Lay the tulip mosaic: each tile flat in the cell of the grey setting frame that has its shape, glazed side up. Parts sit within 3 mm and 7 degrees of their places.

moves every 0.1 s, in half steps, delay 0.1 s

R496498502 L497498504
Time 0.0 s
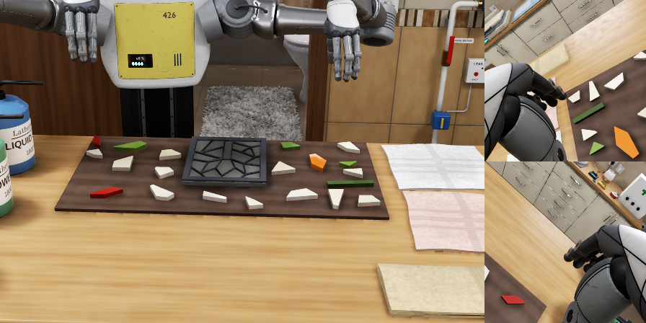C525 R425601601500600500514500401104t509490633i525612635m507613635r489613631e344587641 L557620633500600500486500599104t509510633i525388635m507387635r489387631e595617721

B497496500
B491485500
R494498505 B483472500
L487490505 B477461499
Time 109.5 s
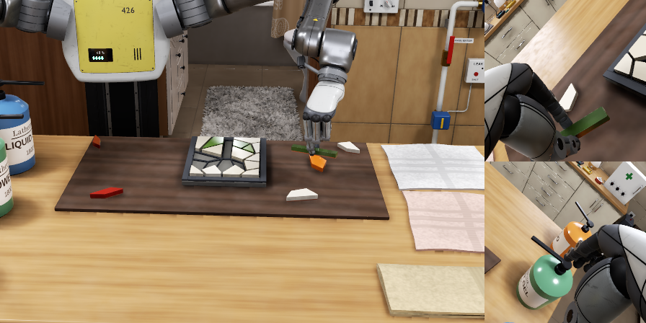C525 R371600607500600500514500401104t509490633i525612635m507613635r489613631e297588665 L542659609501600499544500590002t516463634i517436635m507452570r489455561e554584715

L384496568504580503500t501489497r500499499e502510495
L384502568502580504500t501489497e495508482
L384504568502580504500t501490497e491512471
L385508570503582501500t501490497e488514464
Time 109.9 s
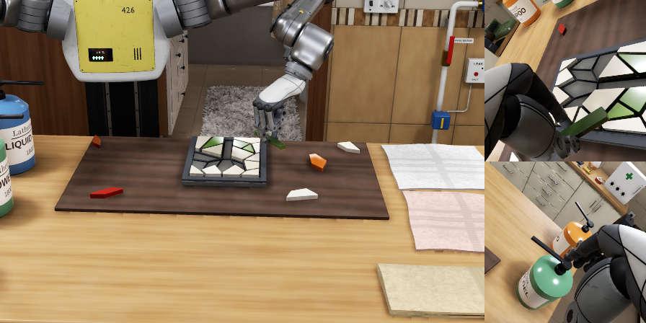C525 R371600607500600500514500401104t509490633i525612635m507613635r489613631e297587665 L517659623501600499586500550003t516463634i517436635m507451568r489454560e556586717

L390512565503578501500t501489497e483514455
L418524550504558503500t501489497e484516457
L447530532504536503500t501489497
L474522516501518502500t501489497
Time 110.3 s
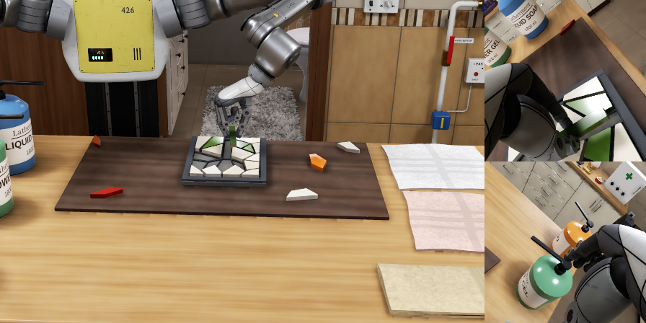C525 R371600607500600500514500401104t509490633i525612635m507613635r489613631e297587665 L497663635501600500600499504003t516463634i517436635m507451568r489454560e553588711

L492508506t501489496
Lt501489496
Lt501490497
Lt501490497
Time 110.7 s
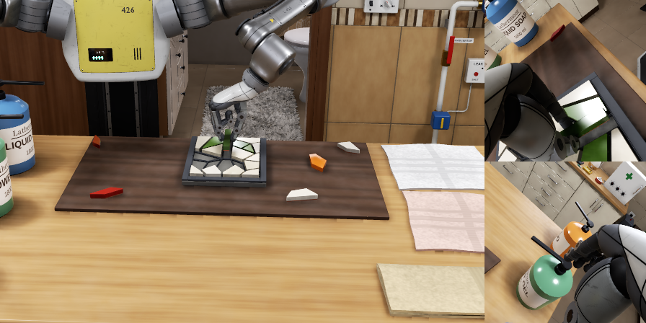C525 R371600607500600500514500401104t509490633i525612635m507613635r489613631e297587665 L495665636500600500600500499003t516463634i517436635m507451568r489454560e553589709

L499504503t501490497
L500510504503502501500t501489497
L500510504t501489497
L499506503500500500500t500492498i501508498
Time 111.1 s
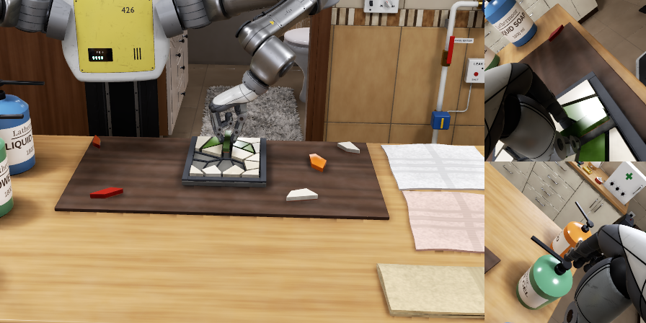C525 R371600607500600500514500401104t509490633i525612635m507613635r489613631e297587665 L495667636500600501600500498003t516463634i517436635m507451568r489454560e553590709

L500504500t500497499i500503499
Lt500501500i500500499
L499500503i500499500
L499498503t500501500
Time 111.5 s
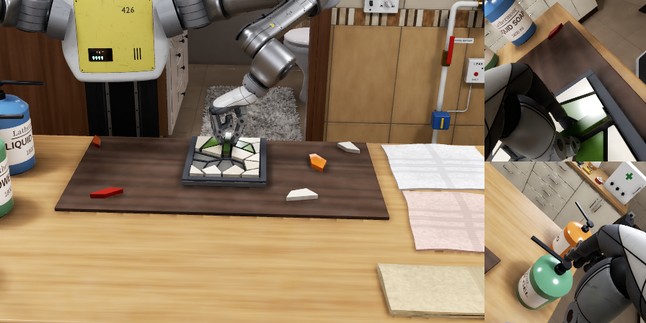C525 R371600607500600500514500401104t509490633i525612635m507613635r489613631e297587665 L496668636500600501600500498005t516465634i517435635m507451568r489454560e553591708

L499496503i500499500
L499494503t500503500i500497500
L499486503m500500502r500501502
L499480503m500501505r500501506
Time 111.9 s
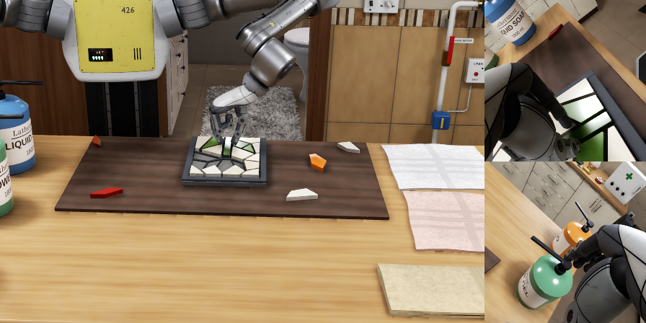C525 R371600607500600500514500401104t509490633i525612635m507613635r489613631e297587665 L496667636500600501600500498008t516466634i517433635m507451568r489454560e553591708

L498484501i499499500m500503506r500501507
Lm500500505r500501506
Lm500499505r500501505
Lm500499504r500501504
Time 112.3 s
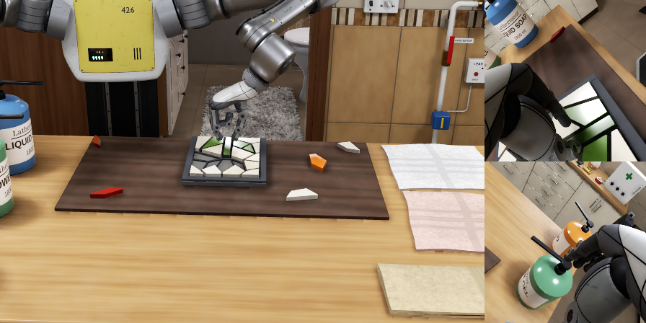C525 R371600607500600500514500401104t509490633i525612635m507613635r489613631e297587665 L495665636500600501600500498009t516468634i516431636m507453574r489456568e553590709

hold
Lm499500502
L500498504m499500502
L502498504
Lm500500502
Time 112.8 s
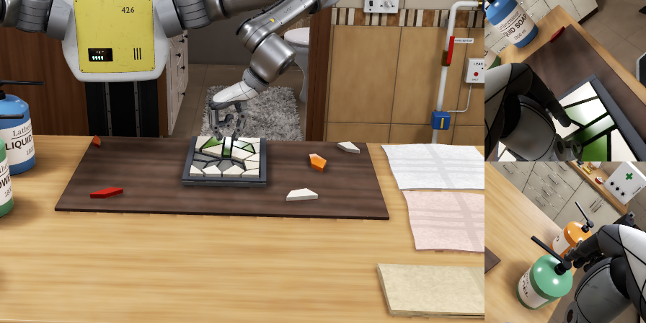C525 R371600607500600500514500401104t509490633i525612635m507613635r489613631e297587665 L495665636500600501600500498010t516468634i516431636m507453578r489456571e553590709

hold
hold
L480488506
L455480510t500502500i500499500
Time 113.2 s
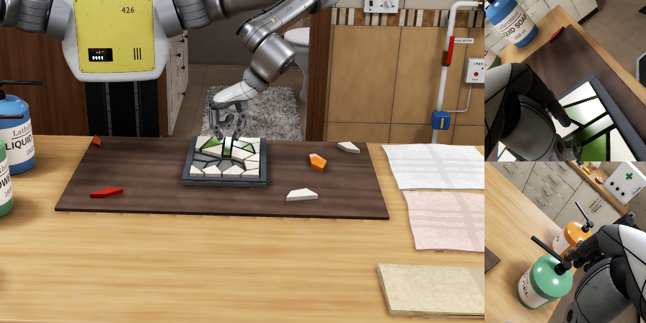C525 R371600607500600500514500401104t509490633i525612635m507613635r489613631e297587665 L495665636500600501600500498010t516468634i516431636m507453580r489456571e553590709

L416480517500502500500t500503500i500497500e480482474
L382486524498504501500e468476460
L366492525
L365494526500502500500
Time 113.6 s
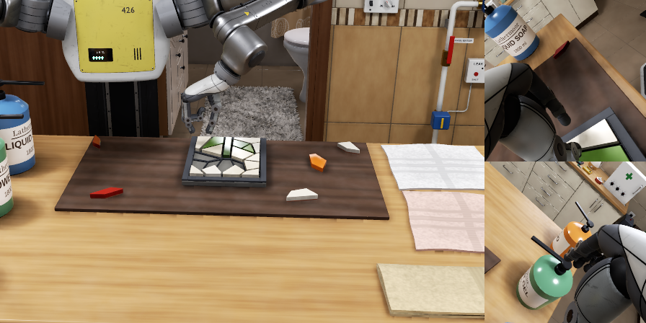C525 R371600607500600500514500401104t509490633i525612635m507613635r489613631e297587665 L475661640500600500600500497014t515470634i516429636m507452580r489456571e549586705

L366496528500502500500e445480439
L366498528498502501500e434474435
L367500527e427476434
L366504528499502503500e414476432
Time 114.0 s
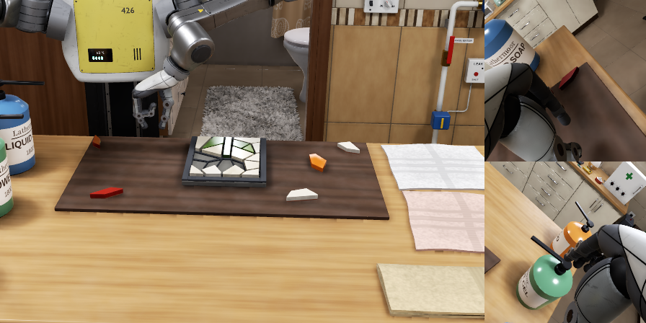C525 R371600607500600500514500401104t509490633i525612635m507613635r489613631e297588665 L446661644501600501600499495014t515471634i516428636m507452580r489456571e538581692

L366508528e402474434
L372512527499502503500e396476440
L405520521
L441526513496502502500
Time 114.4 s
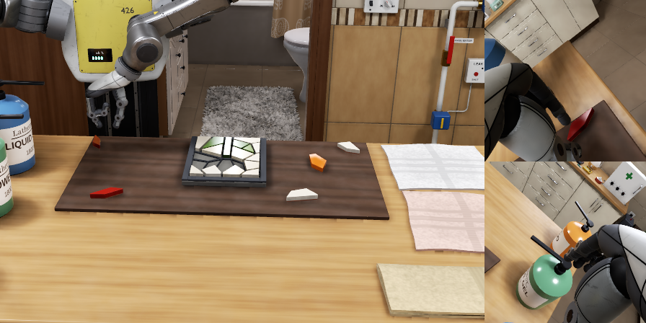C525 R371600607500600500514500401104t509490633i525612635m507613635r489613631e297588665 L419663649501600501600499494014t515471634i516428636m507452580r489456571e517574678

L474518507
L494508505499500503500
hold
hold
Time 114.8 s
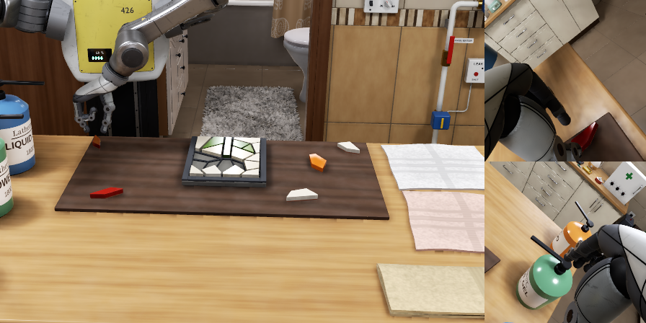C525 R371600607500600500514500401104t509490633i525612635m507613635r489613631e297588665 L413667650500600500600500493014t515471634i516428636m507452580r489456571e509573674

hold
L501498502
L503508501500498500500
L503526501500496500500
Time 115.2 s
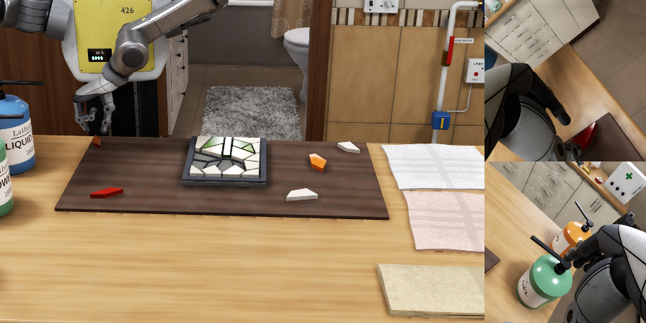C525 R371600607500600500514500401104t509490633i525612635m507613635r489613631e297588665 L413667650500600500600500493014t515471634i516428636m507452580r489456571e509573674

L501536502500496500500
L500530504e479500491
L502518504498498501500t501496500i500504500e486498494
Lt501495500i500506500
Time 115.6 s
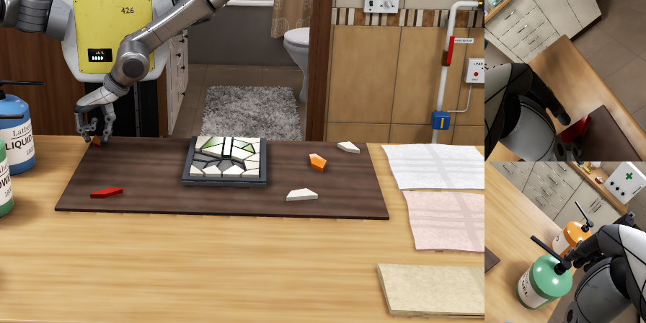C525 R371600607500600500514500401104t509490633i525612635m507613635r489613631e297588665 L413674650500600501600500496014t515470634i516428636m507452580r489456571e506573672

L502500504t501495500i500506500
Lt501496500i501505500
Lt500496500i500501500
Lt500498499i501505498
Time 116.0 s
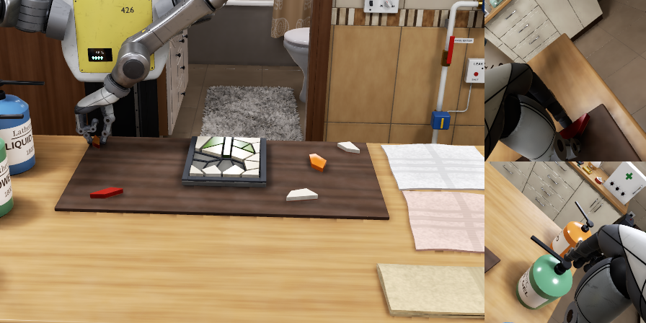C525 R371600607500600500514500401104t509490633i525612635m507613635r489613631e297587665 L413674650500600500600500496006t516465635i517434636m507452580r489456571e505573672

Lt500494498i501509497m500501498r500500498
Lt501490497i502512496m500500496r500500497
L501490502t501488497r500500497
L501474502t501488497m500500497r500500497
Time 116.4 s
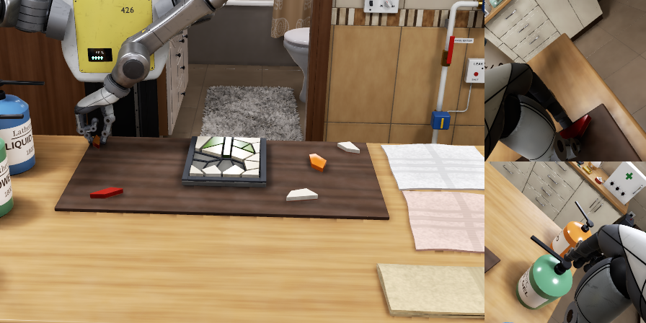C525 R371600607500600500514500401104t509490633i525612635m507613635r489613631e297587665 L413674650500600500600500496005t516466634i517436635m507453577r489456569e505573672

L507458501500494500500t501488497m500500497r500500497
L519448497500482500500t501489497m500500497r500500497
L528454492500472500500t501489497m500500497r500500497e497434538
L530474489500468500500t501489497m500500497r500499497e473422539
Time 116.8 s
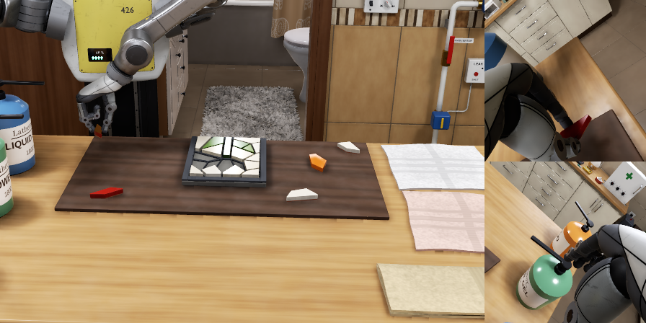C525 R371600607500600500514500401104t509490633i525612635m507613635r489613631e297587665 L416665649500600500600500505005t516465634i517436635m507452574r489456565e508568676

L532488492502468499500e510474524
L534490491502466499500t501489496m500500497r500499498e581552507
L538492487498464501500e597578503
L551490480498454501500t501489497m500500497r500499498e584568514
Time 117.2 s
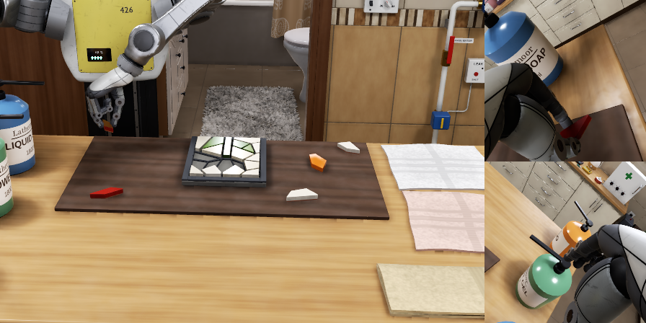C525 R370600607500600500513500401104t509490633i525612635m507613635r489613631e297587665 L422662646501600501595499530005t516465634i518436635m507452570r489455562e513563682

L564486475498434501500e581562525
L577486471498418501500e578558531
L584488467498412501500e558542528
L586492466500412500500
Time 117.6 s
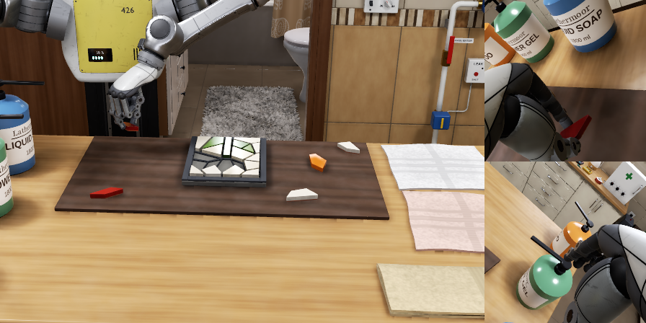C525 R371600607500600500514500401104t509490633i525612635m507613635r489613631e297587665 L440659639500600500562500579005t516465634i518436635m507452568r489454560e534578690

L583494465500412500500
L583498465501412497500e505502504
L583498465501412497500e491494496
L584498467501412497500e485492490
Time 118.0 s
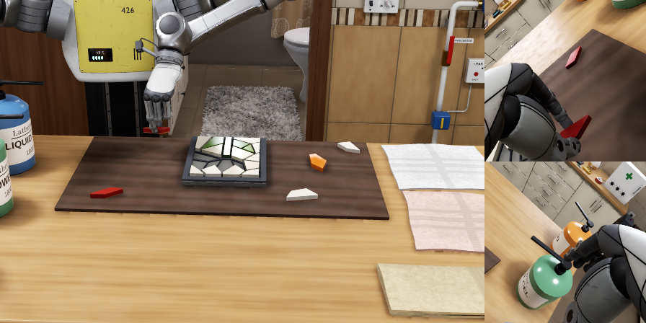C525 R371600607500600500514500401104t509490633i525612635m507613635r489613631e297588665 L456659632499600500509500600005t516465634i518436635m507452568r489454560e537579692

L584500467501412497500e480492483
L583504465500412496500e474492477
L583504465500412496500e470496473
L583504465501412497500e469500471
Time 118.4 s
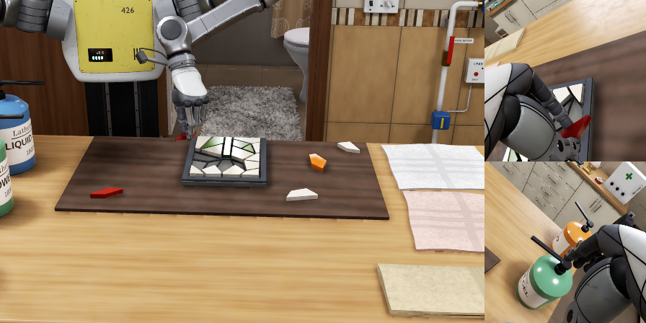C525 R371600607500600500514500401104t509490633i525612635m507613635r489613631e297588665 L474659625499600500446500584005t516465634i518436635m507452568r489454560e535578690

L584506467501412497500e468504469
L584508467501412497500e466508466
L584510467503410496500e467516463
L571514472504422498500e471520466
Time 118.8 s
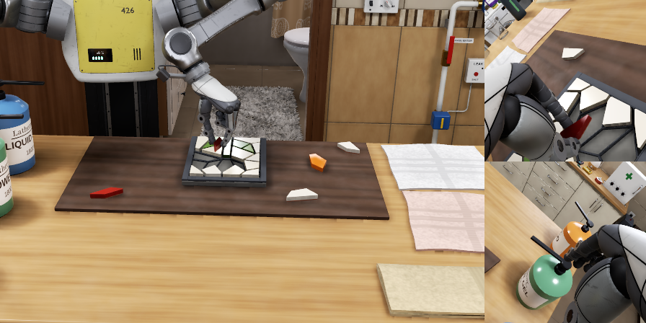C525 R371600607500600500514500401104t509490633i525612635m507613635r489613631e297588665 L493660617499600499406499533005t516465634i518436635m507452568r489454560e530578686

L549524481502446499500e475522470
L527522490501470497500
L511512499
L502502504499498498500
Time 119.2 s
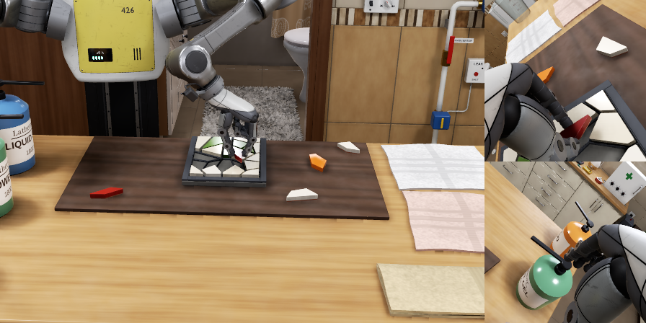C525 R371600607500600500514500401104t509490633i525612635m507613635r489613631e297587665 L503665613500600501400500498005t516465634i518436635m507452568r489454560e526582680

Lt503488496i501509497m500499499r500499500
hold
L498502501501494493500
L496508500502480478500
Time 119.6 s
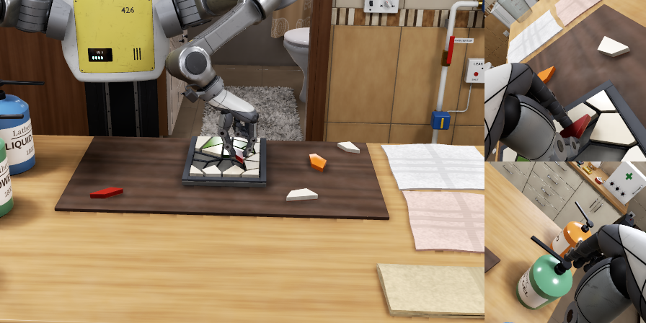C525 R371600607500600500514500401104t509490633i525612635m507613635r489613631e297587665 L503665613501600500400501497005t516464634i517435635m507451567r489453560e526582680

L493512499502476474500t502490497i501511497
L494512501501486484500
L499508503t501494499i501506499
L503504505t500499500i500501500
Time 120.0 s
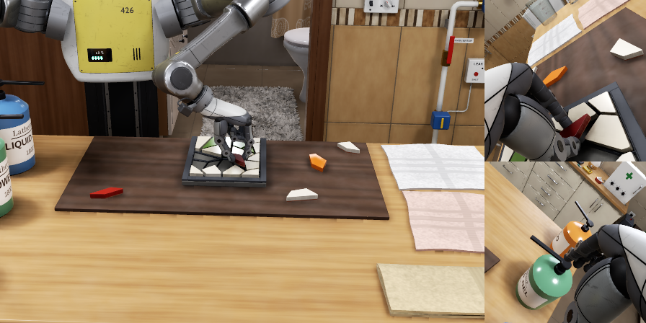C525 R371601607500600500514500401104t509490633i525612635m507613635r489613631e297587665 L502668613514599502402514485005t516464634i517435636m507451567r489453560e518585674

Lt500501500i500500499
L501500502i500500499
L500498500t500501499i500499499
hold
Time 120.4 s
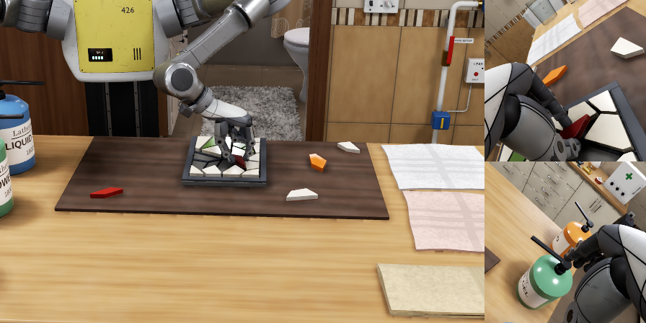C525 R371600607500600500514500401104t509490633i525612635m507613635r489613631e297587665 L503668613514599502402514485008t516466634i517434635m507451567r489453560e518585674

L499490503t500502500i500497500
L500482504i500498500
L502480504i500498501m500501505r500502505
Lm500501504
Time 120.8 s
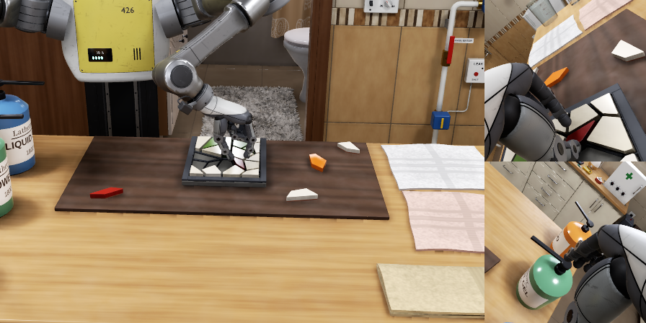C525 R371600607500600500514500401104t509490633i525612635m507613635r489613631e297587665 L502666613514599502402514485010t516468634i517431635m507451567r489453561e518584674

Lt500501501i500499500m500501508r500501506
Lm500500504r500501506
hold
Li499500500m500500502r500501503
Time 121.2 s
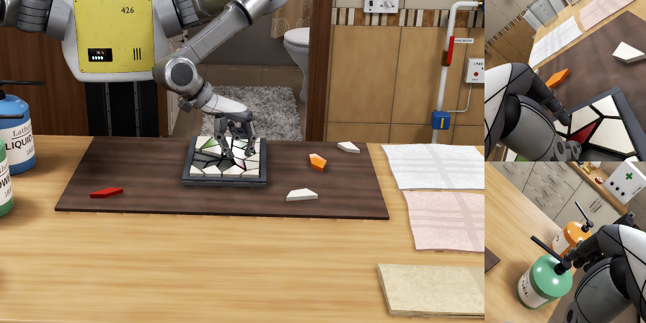C525 R371600607500600500514500401104t509490633i525612635m507613635r489613631e297587665 L503665613514599502402514485011t515469634i517430635m507453575r489456569e518584674

L502496504
L514488506499502503500m500500502
L534478509500506504500t500501500i500499500m500500502
L572480516498512505500t499505500i500496500m500500502
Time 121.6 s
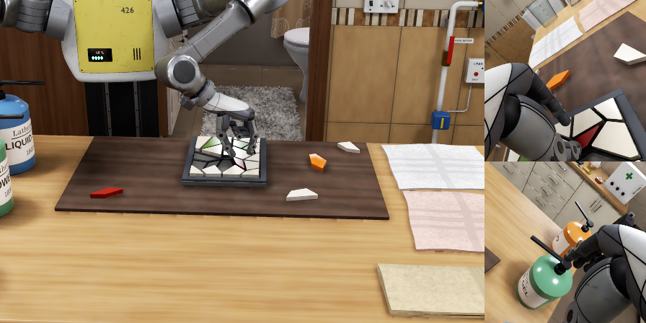C525 R371600607500600500514500401104t509490633i525612635m507613635r489613631e297587665 L504664614513599502402513486012t515469635i516429636m507453577r489456571e520583675

L605486524499518507500t499508500i500493500m499500502e580490566
L621494529499520512500t499509500i500491500m499500502e587496579
L623498528499522512500m500500502e582502583
L620502527500522509500e573506583
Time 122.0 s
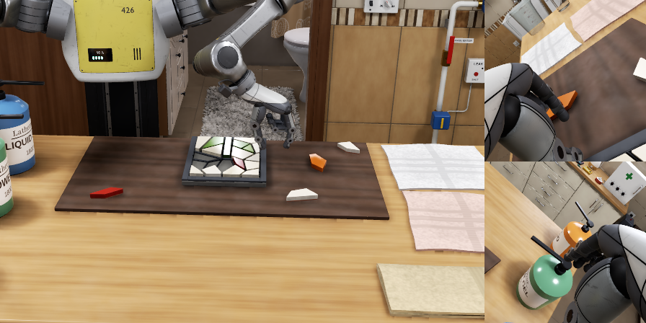C525 R371600607500600500514500401104t509490633i525612635m507613635r489613631e297587665 L526662618506600500400506499024t514477635i516421636m506453579r489456571e535581689

L616506527500520509500
L590518520499514507500
L558528515499510503500
L526522507
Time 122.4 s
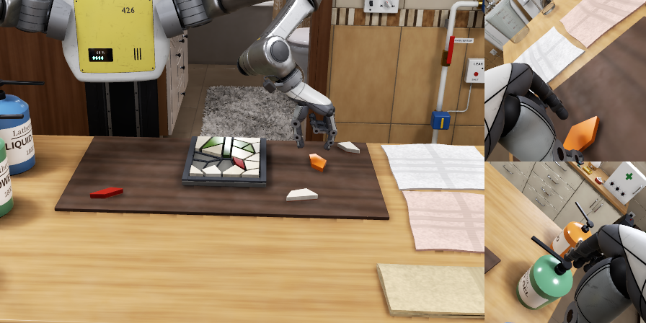C525 R371600607500600500514500401104t509490633i525612635m507613635r489613631e297588665 L548665623500600500401500513027t514479635i516419636m507453580r489456571e549583706

L506506503498502501500
L499498503
hold
L498500501
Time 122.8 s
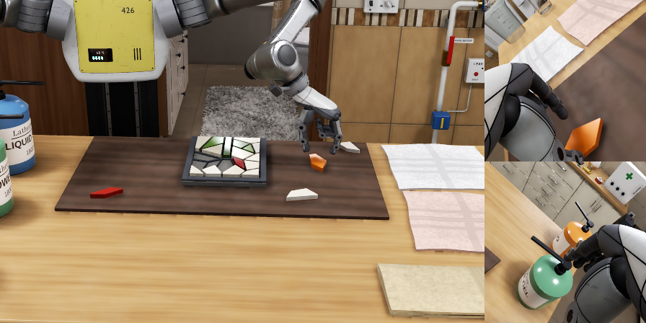C525 R371600607500600500514500401104t509490633i525612635m507613635r489613631e297588665 L550667624500600500401500514027t514479635i516419636m507453580r489456571e551585708

L498516501500496500500
L498532501500492500500
L500532500
L498524501
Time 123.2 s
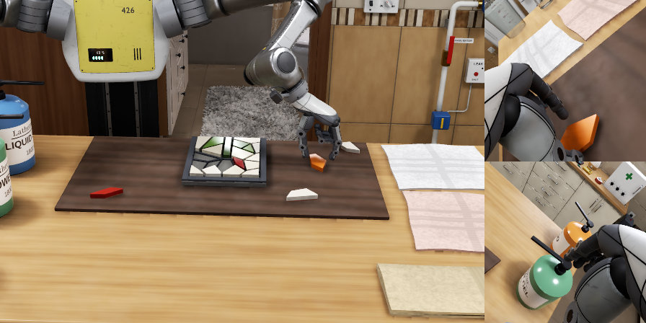C525 R371600607500600500514500401104t509490633i525612635m507613635r489613631e297588665 L550672624500600500401500511027t514479635i516419636m507453580r489456571e550586707

L499512503
hold
hold
Lt501496500i500502500
Lt501492500i500505500
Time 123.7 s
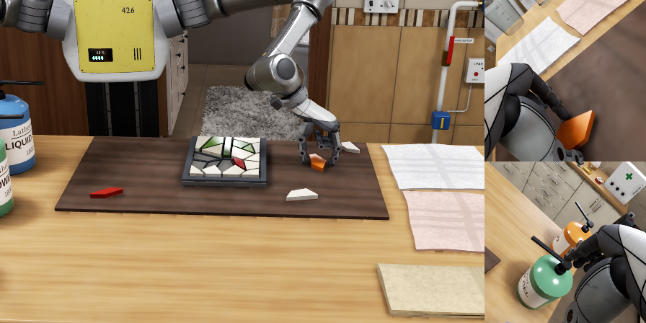C525 R371600607500600500514500401104t509490633i525612635m507613635r489613631e297588665 L550674624500600500401500511027t514479635i516419636m507453580r489456571e550588706

Li500505500
Lt500499500i500506500
Lt500498499i500502499
Lt501493499i501506499m500500499r500500499
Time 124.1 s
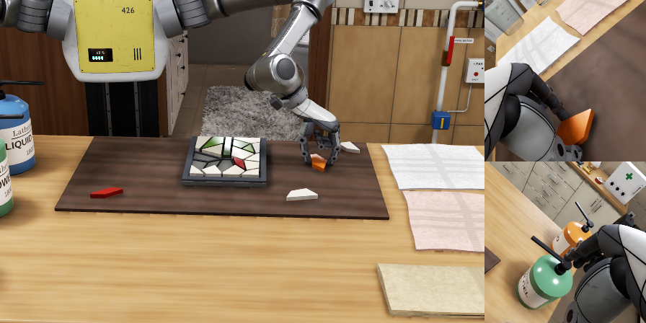C525 R371600607500600500514500401104t509490633i525612635m507613635r489613631e297588665 L550674623500600500401500511020t514474635i516423636m507453580r489456571e550588706

L499496503t501492498i501504499m500500496r500500497
L499482503t500494499e493488495
L496466502i500506499m500500497r500500497
L483444498500502500500t500495499m500500497r500500497
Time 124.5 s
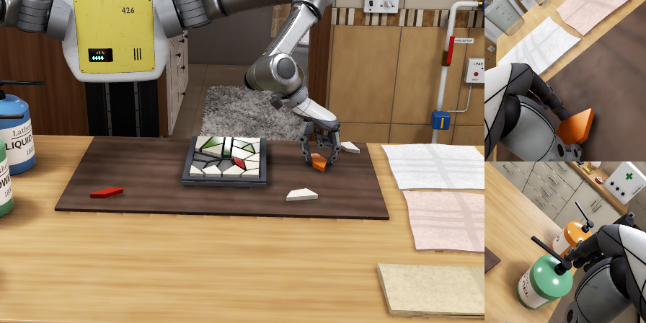C525 R371600607500600500514500401104t509490633i525612635m507613635r489613631e297588665 L550673624500600500401500511018t515472634i517423635m507453577r489456568e550587706

L468432494500506500500m500500497
L435442489500510500500t501493499i501507499m500500497r500499497
L406462484500514500500t501492498i501508498m500500497
L392480480502518499500t501490498i501509498m500500497r500499497e461484453
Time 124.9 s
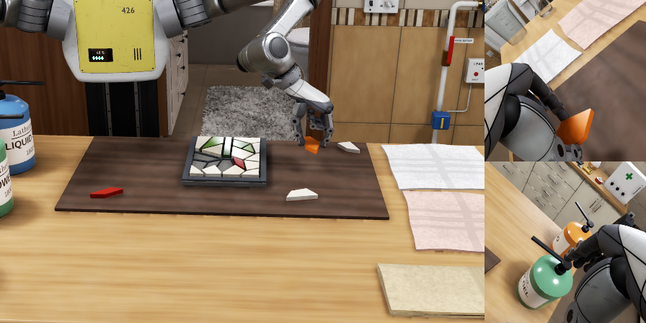C525 R371600607500600500514500401104t509490633i525612635m507613635r489613631e297588665 L540660621500600499401500516018t515472634i517424635m507453573r489456564e547581704

L391490478502518499500t501490498i501510498m500500497e456486446
L390496479500518500500t501489498m500499497r500499498e453490446
L390500481500518500500t501489497i501511498
L391506483501518502500t501489498r500499499
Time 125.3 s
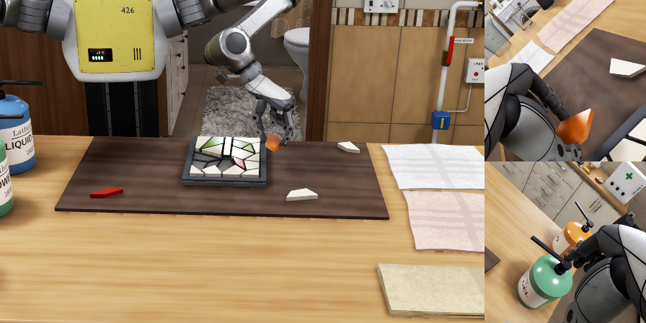C525 R371600607500600500514500401104t509490633i525612635m507613635r489613631e297588665 L519659617501600500404501528017t515472634i517424635m507452569r489455562e540579696

L396510483501516502500t501489498
L421522487498512501500t500489498e458510454
L451532492498508501500t500489497r500499499
L477524499t500489497
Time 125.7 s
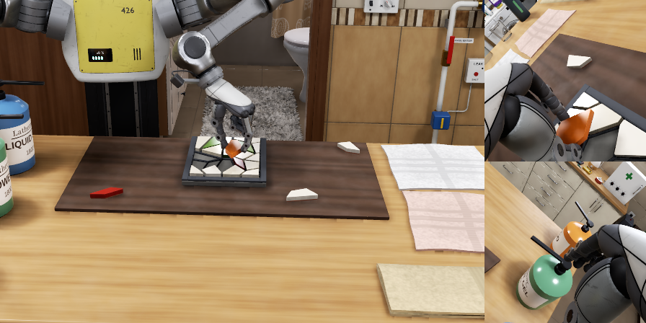C525 R371600607500600500514500401104t509490633i525612635m507613635r489613631e297587665 L498662612501600500408501539018t515472634i516424635m507452568r489454561e530580685

Lt500489497m500499499
Lt500489498
L501496502t500489498
Lt500489498
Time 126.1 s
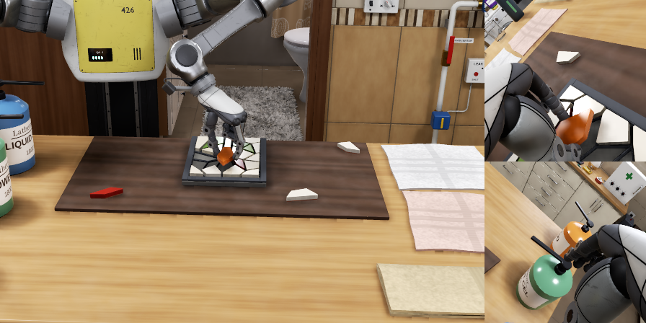C525 R371600607500600500514500401104t509490633i525612635m507613635r489613631e297587665 L495665612500600500408500540018t515472634i516424635m507451568r489453560e529581683

Lt500489497
L499502503497502495500t500489497
L494512505492502480500t500489497
L492516506490502476500t500489498
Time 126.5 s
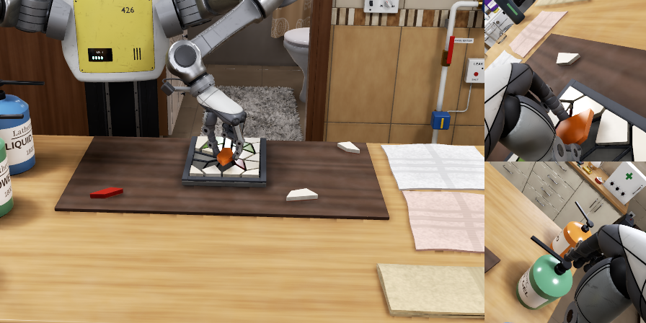C525 R371600607500600500514500401104t509490633i525612635m507613635r489613631e297587665 L495666612507600497409507541018t515472634i516424635m507451567r489453560e527582681

L493516504493500486500t500489498
L499512503t500494499i501506499
L502506504500500500500t500499500i500501500
Lt500500499i500499500
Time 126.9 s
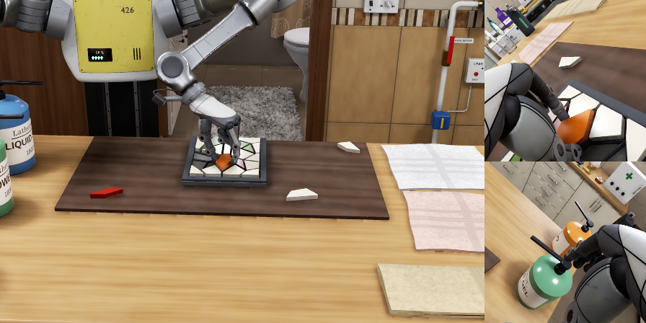C525 R371600607500600500514500401104t509490633i525612635m507613635r489613631e297587665 L494669612513599494410514541019t515472634i517424635m507451567r489453560e525583679

L501498502t500501500
Li500499500
L501496502t500501500i500499500
L501490502t499504500i500497500m500501502r500501502
